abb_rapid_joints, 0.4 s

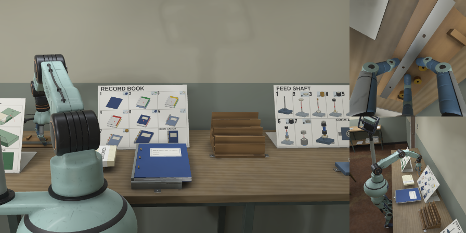R joints -25 63 54 -2 59 28, 598 289 23, 0 0 -100, 100 -2 0, 41, tips 0 -28 146, 25 15 146, -25 14 146. Torso joints 313. Base. Camera -915 -233 683, 94 -5 -34, -5 -100 1
MoveAbsJ [-25.3,62.8,54.1,-2.2,58.8,27.6], vmax, fine, tool0;
g_MoveTo 41.4;
Set_thumb [0.0,-28.5,146.4];
Set_index [25.1,14.6,146.5];
Set_middle [-24.9,14.2,146.4];
Set_torso [312.6];
Set_base [0.0,0.0,0.0];

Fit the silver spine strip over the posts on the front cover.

MoveAbsJ [-25.3,62.9,54.0,-2.0,58.8,27.5], vmax, fine, tool0;
g_MoveTo 29.7;
Set_thumb [0.0,-22.5,146.3];
Set_index [20.2,12.1,146.5];
Set_middle [-19.9,11.6,146.3];
Set_base [0.0,-0.2,0.0];
